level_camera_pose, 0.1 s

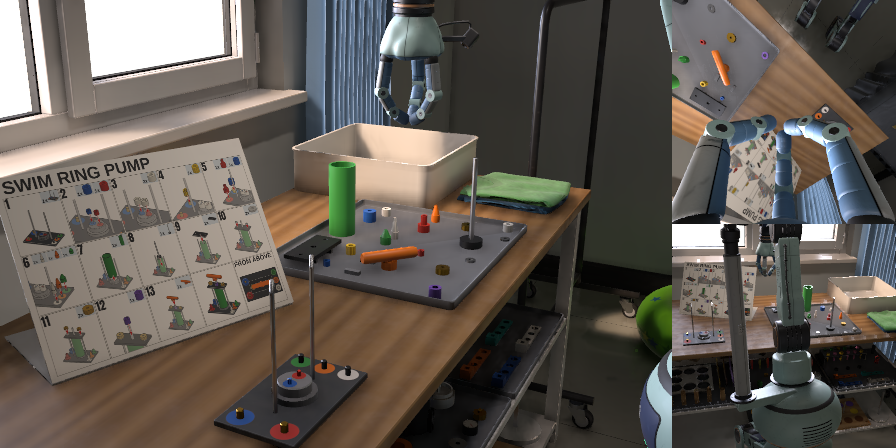R 112 230 1172, 0 100 0, -31 0 -95, 8, tips 0 -18 144, 8 4 142, -8 4 142. Base. Camera 565, 0 32 95, 100 0 0
R528558543500600500469500405008t500500500i500500500m500500500 B500500500

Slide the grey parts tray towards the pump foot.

R528558543500600500469500405000t500516493i486492490m514492490 B511470499
